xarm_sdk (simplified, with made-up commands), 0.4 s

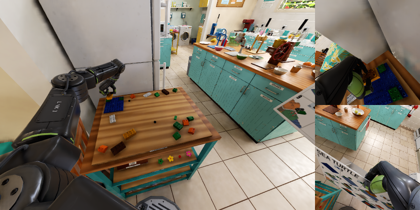R 474 -506 1288, 7 42 -91, 54 -78 -32, 0, tips 15 40 124, 20 53 125, 4 53 124, -12 51 121, -27 51 109. L 508 571 934, 2 0 -100, 63 -78 1, 9, tips 17 -29 106, 18 -63 107, 6 -44 67, -10 -42 60, -21 -40 54. Base. Head 24 41. Camera 99 31 1362, 69 30 -66, 40 -92 0
right.set_servo_cartesian([474.1, -505.8, 1287.8, -160.7, -16.1, 28.8])
right.set_gripper_position(0)
right.move_thumb(15.0, 39.7, 124.1)
right.move_index(19.7, 52.5, 124.8)
right.move_middle(4.4, 52.6, 124.3)
right.move_ring(-12.1, 50.8, 120.8)
right.move_little(-26.8, 50.6, 108.8)
left.set_servo_cartesian([507.8, 571.5, 933.9, 179.5, -0.7, 38.9])
left.set_gripper_position(79)
left.move_thumb(17.0, -29.5, 106.2)
left.move_index(17.8, -62.6, 107.4)
left.move_middle(6.5, -44.2, 67.1)
left.move_ring(-9.7, -41.5, 59.9)
left.move_little(-21.1, -40.3, 54.3)
base.move(0.0, 0.0, 0.0)
head.move(23.5, 41.3)

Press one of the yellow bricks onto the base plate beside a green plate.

right.set_servo_cartesian([478.9, -499.6, 1289.0, -160.8, -15.8, 28.9])
right.set_gripper_position(4)
right.move_thumb(18.1, 59.6, 116.1)
right.move_index(19.8, 40.3, 120.0)
right.move_middle(4.5, 50.3, 123.2)
right.move_ring(-12.0, 48.2, 119.7)
left.set_servo_cartesian([510.0, 575.4, 928.9, 179.5, -0.4, 38.9])
left.set_gripper_position(60)
left.move_thumb(16.4, -30.8, 105.4)
left.move_index(18.3, -59.5, 106.0)
left.move_middle(6.5, -44.0, 67.1)
left.move_ring(-9.8, -41.6, 59.2)
left.move_little(-20.7, -40.4, 54.5)
base.move(-0.3, -0.6, 0.0)
